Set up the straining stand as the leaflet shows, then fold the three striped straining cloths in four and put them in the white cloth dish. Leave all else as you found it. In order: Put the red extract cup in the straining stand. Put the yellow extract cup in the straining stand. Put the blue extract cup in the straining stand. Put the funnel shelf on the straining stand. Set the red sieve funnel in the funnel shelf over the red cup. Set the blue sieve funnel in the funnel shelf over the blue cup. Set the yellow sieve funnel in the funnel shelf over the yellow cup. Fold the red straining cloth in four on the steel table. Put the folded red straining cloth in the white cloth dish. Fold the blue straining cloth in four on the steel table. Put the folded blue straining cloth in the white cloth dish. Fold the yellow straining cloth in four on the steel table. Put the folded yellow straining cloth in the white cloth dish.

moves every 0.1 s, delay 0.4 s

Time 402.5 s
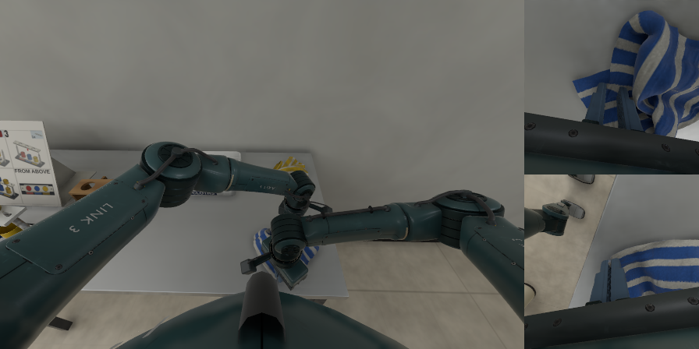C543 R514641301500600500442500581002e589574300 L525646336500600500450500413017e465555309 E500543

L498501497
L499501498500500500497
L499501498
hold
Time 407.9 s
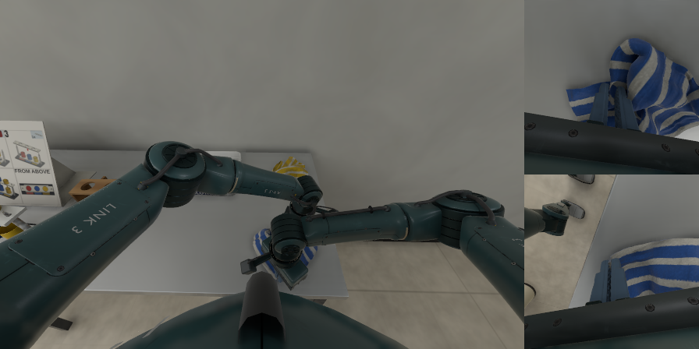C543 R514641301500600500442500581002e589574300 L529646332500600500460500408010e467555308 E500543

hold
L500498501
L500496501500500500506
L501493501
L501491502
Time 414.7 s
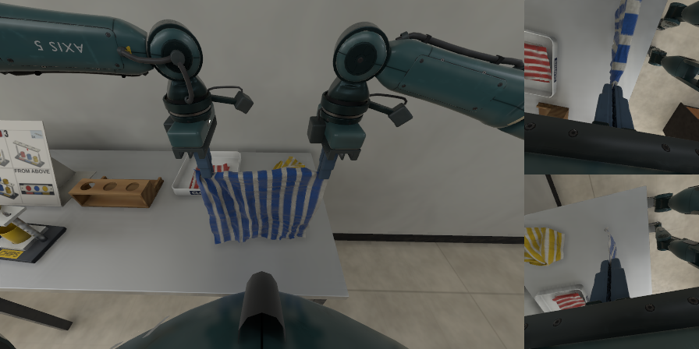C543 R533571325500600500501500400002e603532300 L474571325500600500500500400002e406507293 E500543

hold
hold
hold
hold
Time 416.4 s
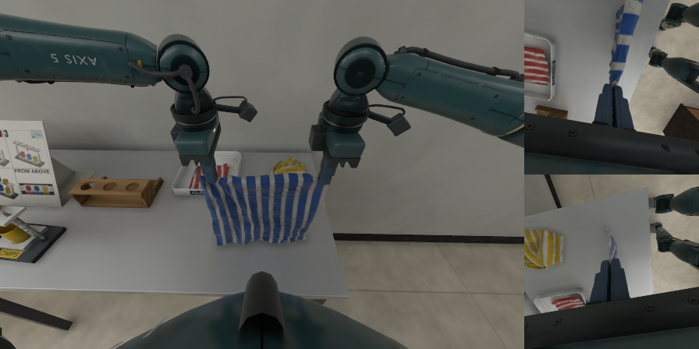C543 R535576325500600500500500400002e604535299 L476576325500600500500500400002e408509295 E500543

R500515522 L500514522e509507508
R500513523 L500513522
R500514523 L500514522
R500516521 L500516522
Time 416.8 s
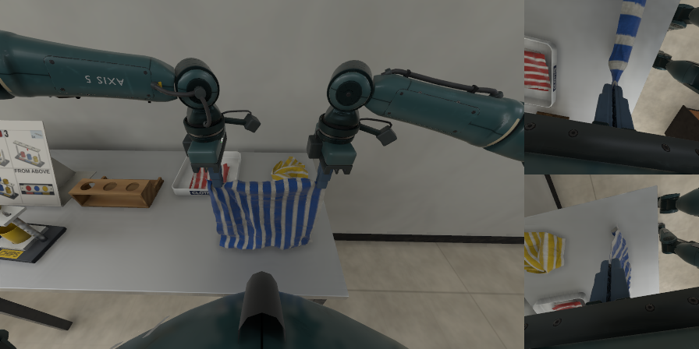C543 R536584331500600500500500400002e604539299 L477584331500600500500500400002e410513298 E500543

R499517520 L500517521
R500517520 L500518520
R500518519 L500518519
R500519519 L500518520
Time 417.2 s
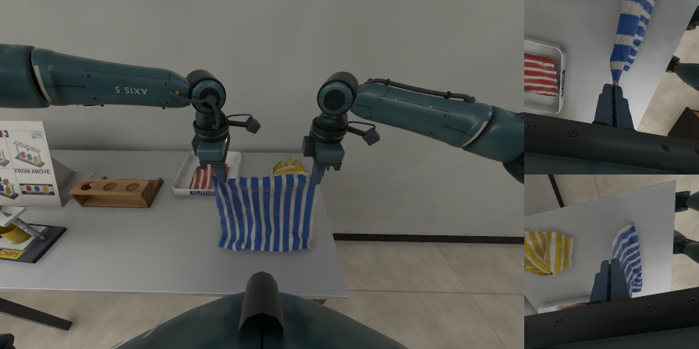C543 R536590341500600500500500400002e600540302 L477591341500600500500500400002e414517302 E500543

R500518519 L500518519
R500518519 L500518518
R500517518 L501517518
R500516517 L500516517
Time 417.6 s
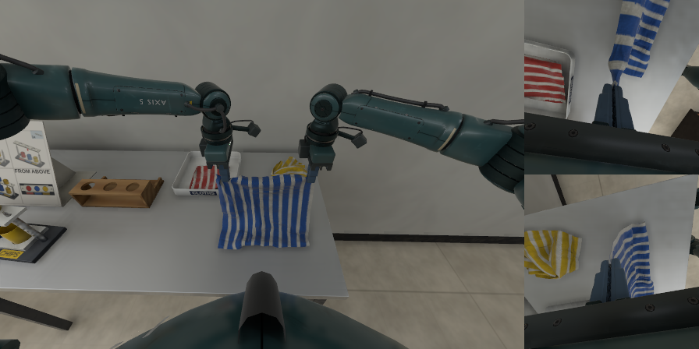C543 R536599350500600500500500400002e596544304 L477599350500600500500500400002e418523306 E500543

R500514515 L500514515
R500512513 L500512513
R500511511 L500510511
R500509509 L500509510
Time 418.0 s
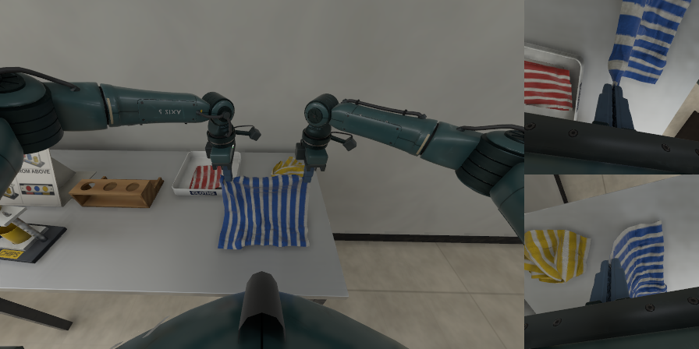C543 R536606358500600500500500400002e591548306 L477606358500600499500499400002e423529309 E500543

R500507508 L500507508
R500505506 L500505506
R500504504 L500504504
R500502502
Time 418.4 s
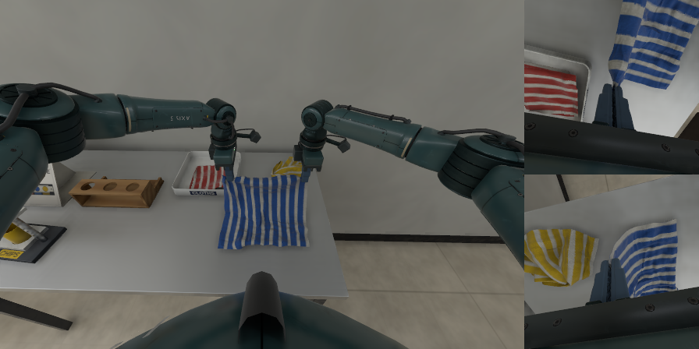C543 R536612363500600500500500400002e586551308 L476612363500600500500500400002e428534310 E500543

hold
L500500500
hold
hold
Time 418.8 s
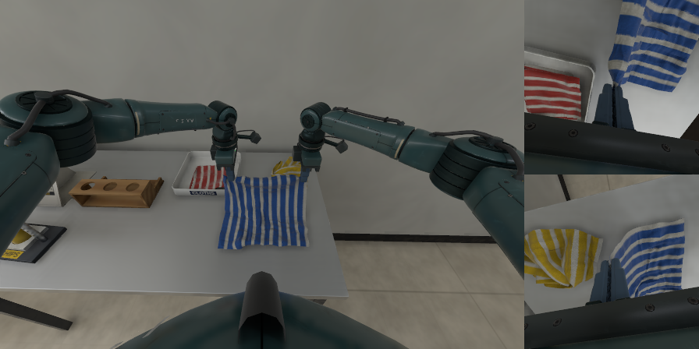C543 R536614366500600500500500400002e584552308 L477614366500600500500500400002e430537311 E500543

hold
R500501498501500500500 L500501498502499500500
R500503495503500500500 L500502495503499500500
R500505491505500500500 L500504492505500500500
R500505489506500500500 L500505490506500500500
R501506487508500500500 L501507487508500500500
R501508484510500500500e521500490 L501508484510500500500e488488495
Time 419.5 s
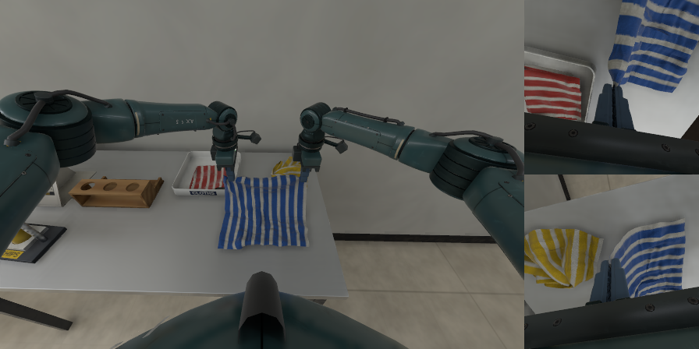C543 R535614366500600501500501400002e584552308 L477614365500600501500501400002e429536311 E500543

R500510481511500500500 L500509481511500500500
R500510480512500500500 L500511479512500500500
R500511479512500500500 L501512479512500500500
R501512479512500500500 L501511480512500500500e494501498
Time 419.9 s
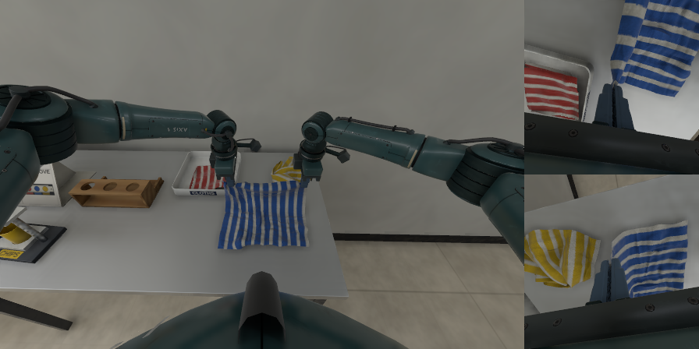C543 R536616361500599511500511401002e591553305 L477617361500599511500511401002e424534309 E500543

R501513480511499500500 L501513479511500500500e490511498
R500514481510499500500 L500514480511499500500e492514499
R499515482510500500500 L500515482510499500500
R501517482509500500500 L501517482509500500500
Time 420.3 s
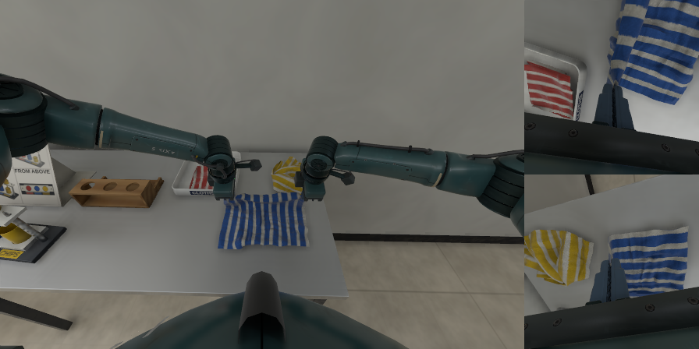C543 R536621352500596529500529404002e600555300 L477621352500596529500529404002e420529308 E500543

R501517483509500500500 L501517483509500500500
R500516484508500500500 L501516484509500500500
R500514486507500500500 L501514485508500500500
R500512487507500500500 L500513486507500500500
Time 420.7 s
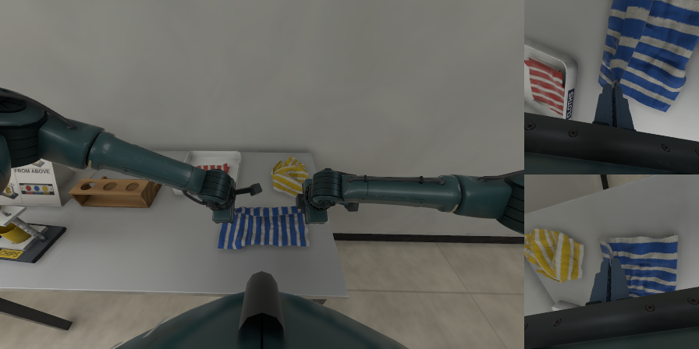C543 R536627344500590544501544410002e605559296 L477627343500590544500544410002e417534307 E500543

R500511488506500500500 L500512488506500500500
R500510490505500500500 L501510490505500500500
R501509492505500500500 L500508491504500500500
R500507493504500500500e500505498 L500507492504500500500
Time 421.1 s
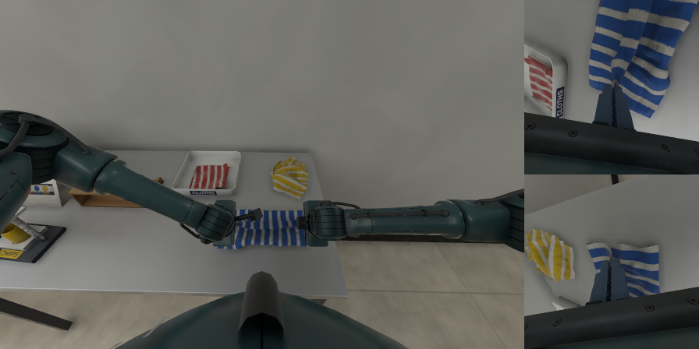C543 R536634337500584555501555416002e607566292 L478634336500583555500555417002e418543308 E500543

R500505495503500500500 L500505495503500500500
R500503497 L500504496502500500500
R500502498
hold
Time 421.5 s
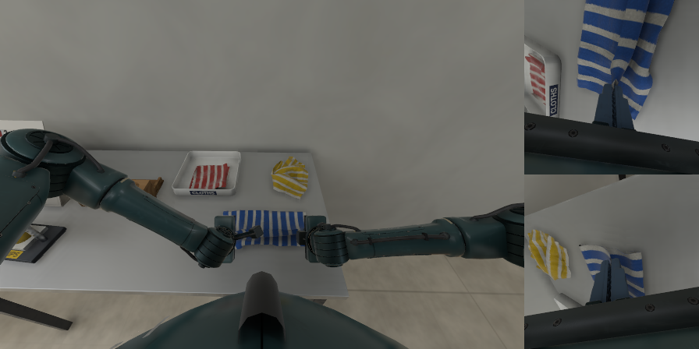C543 R536639332500578562501562422002e607571289 L478639331500579562500562421002e419550308 E500543

hold
hold
hold
R500500500498500500500 L500500500498500500500
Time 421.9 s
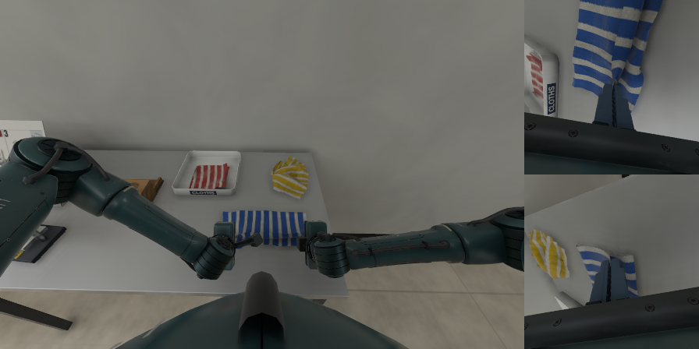C543 R536640330500577564500564423002e607572289 L478640329500576564500564424002e420553308 E500543

R500500500496500500500 L500500500495500500500
R500501500493500500500 L500501500493500500500e500491501
R500502500490500500500 L500502500491500500500
R500502501488500500500 L500502500488500501500
R500502500487500500500 L500502501486500501500e495493499
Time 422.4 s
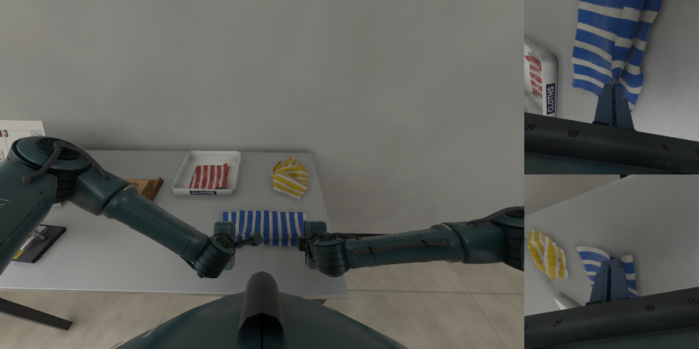C543 R536640330500578562501562422002e607571289 L478640329500578562500562422002e420552308 E500543

R499501500486500500500 L501502500485500500500e491498497
R500502500485500500500 L500502499485500499500
R500502501485500500500 L500502500486500500500
R500502501486500500500 L501502501486500500500
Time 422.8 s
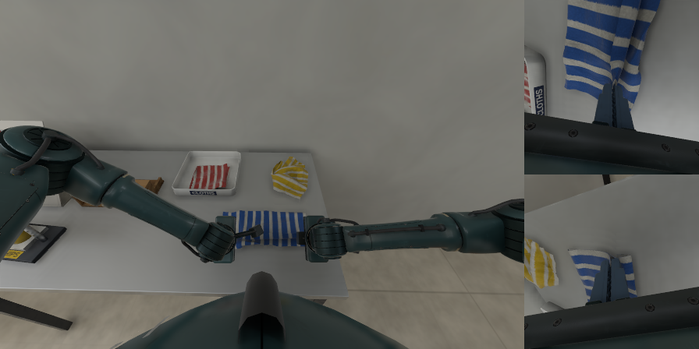C543 R536641331500587549500549413002e606569291 L478641329499587550500550413002e419548308 E500543

R500502500487500500500 L501502501487500500500
R500502500488500500500 L500502501488500500500
R500502501491500500500 L499501500490500500500
R500501501492500500500 L500501500492500500500
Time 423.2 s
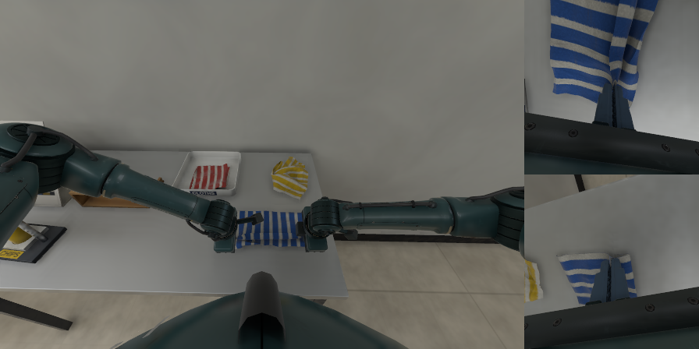C543 R536642331500596529500529404002e605565294 L478642329500596529500529404002e417546308 E500543

R500501500494500500500 L500501500494500500500
R500501500496500500518 L500501500496500500518
hold
R500500500499500500500 L500500500499500500500
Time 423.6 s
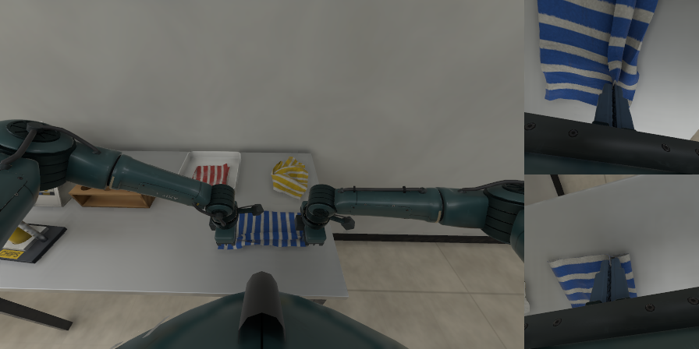C543 R536643331500599513501513401002e602564296 L478643330500599512500512401002e419545308 E500543

hold
hold
hold
R500500498499500500500 L500501498499500500500
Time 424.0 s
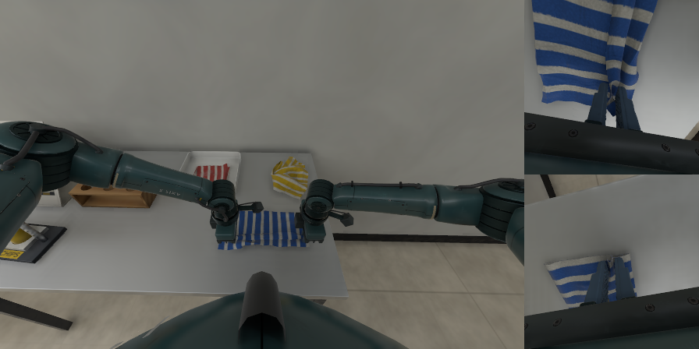C543 R536643331500600507501507400016e601564297 L478643330500600507500507400017e419546308 E500543

R500501495498500500500 L500502496498500500500
R500502493497500500500 L500502493498500500500
R500502491497500500500 L500501491497500500500
R500501490498500500500 L499501490
R500501490498500500500 L500501490498500500500
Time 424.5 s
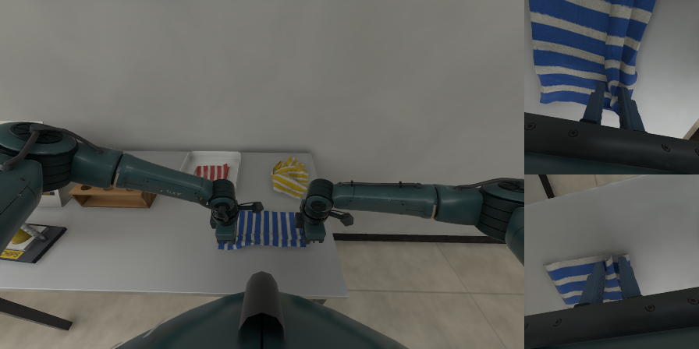C543 R536643330500600506501506400020e601564297 L478644329500600506500506400020e419546308 E500543

R500501491 L500501491
R501501492499500500500 L500500492499500500500
R501500494 L500500494499500500500
R500500496499500500500 L500500496499500500500
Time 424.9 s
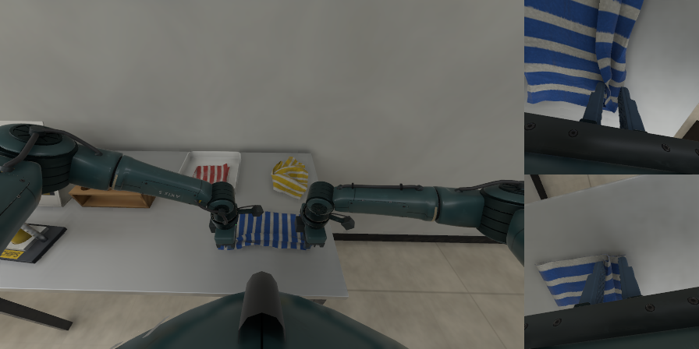C543 R536644326500600502501502400020e601565296 L478644325500600502500502400020e418547308 E500543

hold
hold
hold
R500498501499500500500 L500498502499500500500
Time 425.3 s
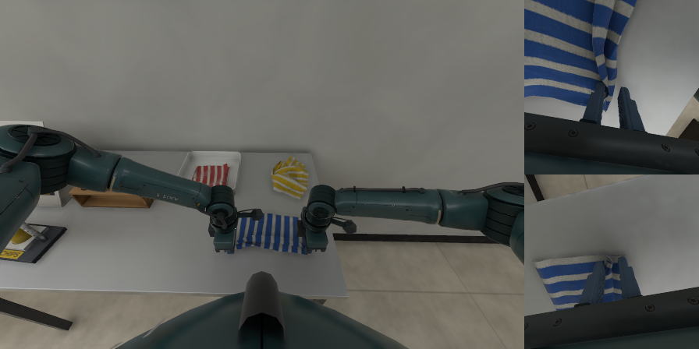C543 R536644323500600501501501400020e602565296 L478644322500600501500501400020e418547308 E500543

R500495503498500500496 L499495504499500500496
R500492505498500500500 L497493507498500500500
R500492506498500500500e497493505 L496492508497500500500
R500493507497500500496 L495493509497500500496e499495500
R500495508497500500500 L495495509497500500500e499494500
